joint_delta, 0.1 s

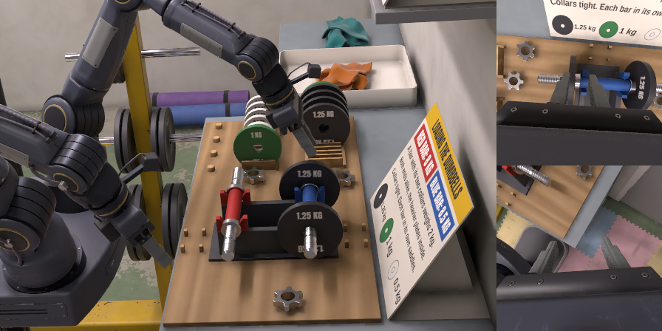R joints 5 -17 -17 121 -1 55 -60, 327 -319 1072, 36 26 -90, 57 -82 -1, 69. L joints -26 36 -7 84 -32 46 37, 595 77 1043, 44 0 -90, 0 -100 0, 29. Torso joints 518. Base. Camera 607 -1432 1853, -8 87 -49, 100 6 -7

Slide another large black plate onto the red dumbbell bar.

R500500501500499500501500 L575461502532514470422500 B500500500
